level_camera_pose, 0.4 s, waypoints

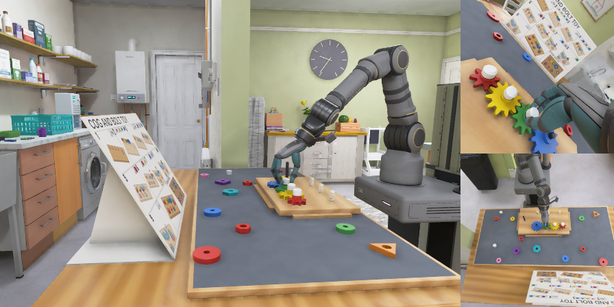R 160 196 849, 0 100 0, -100 0 -8, 16, tips 13 25 105, 18 54 106, 3 54 106. Base. Camera 265, 0 14 99, 100 -1 0
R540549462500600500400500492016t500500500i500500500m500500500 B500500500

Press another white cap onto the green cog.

R540549462500600500400500492001t500504499i500497499m500500499
